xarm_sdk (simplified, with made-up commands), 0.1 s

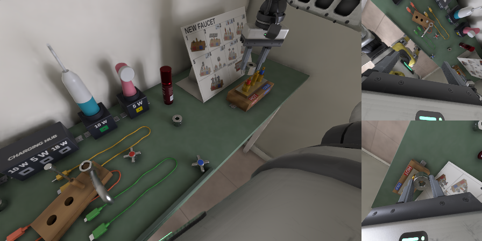R 389 -482 193, -1 1 -100, 51 86 1, 39. L 260 70 528, 0 0 -100, 68 -73 0, 110. Base. Head -30 50. Camera 106 -39 463, 55 -32 -77, -51 -86 0
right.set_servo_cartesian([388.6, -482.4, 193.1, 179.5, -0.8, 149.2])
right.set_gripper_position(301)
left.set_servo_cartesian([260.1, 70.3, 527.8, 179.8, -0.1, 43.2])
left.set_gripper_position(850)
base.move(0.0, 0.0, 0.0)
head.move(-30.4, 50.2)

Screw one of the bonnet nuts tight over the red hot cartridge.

right.set_servo_cartesian([401.7, -527.0, 192.1, 180.1, -0.3, 157.7])
right.set_gripper_position(223)
left.set_servo_cartesian([260.2, 70.2, 528.0, 179.9, -0.1, 43.2])
base.move(-0.1, 0.0, 0.0)
